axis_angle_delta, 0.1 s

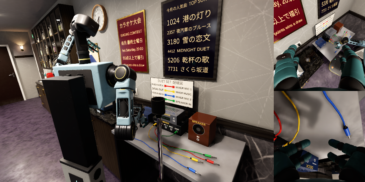R 352 -152 66, 35 17 -92, -55 84 -5, 38, tips 19 -27 112, 19 27 112, -19 27 112, -19 -27 112. L 468 267 696, 33 -68 -66, -90 -43 0, 112, tips 19 66 131, 19 -66 131, -19 -66 131, -19 66 131. Base. Camera -528 -589 651, 86 43 -28, 42 -90 -8

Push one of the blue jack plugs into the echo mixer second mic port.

right position: -3.7 2.9 -1.0; rotation: -0.36 0.23 0.90 23.9; gripper: 3.8; thumb: 0.0 0.0 0.0; index: 0.0 0.0 0.0; middle: 0.0 0.0 0.0; ring: 0.0 -0.1 0.0
left position: -0.1 0.0 0.0
base: 0.0 0.0 0.0
